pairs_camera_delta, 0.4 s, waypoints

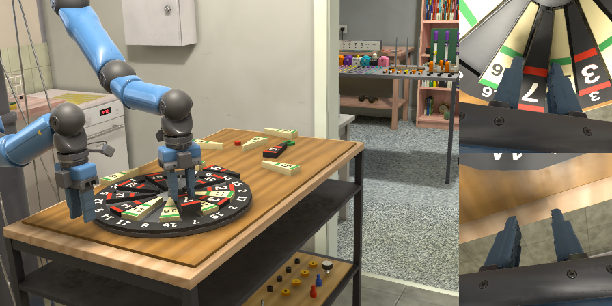R -339 141 1309, 8 96 27, 78 11 -61, 39. L -116 100 1401, 5 96 29, 92 -16 36, 32. Base. Camera 569, -5 -96 -29

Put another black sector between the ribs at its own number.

R: position x=+0 y=+0 z=+0 rotation rx=+0.0 ry=-0.2 rz=+0.0 | L: position x=+1 y=+13 z=+4 grip=-5 | base forward=+0 left=+0 turn_left=+0.0
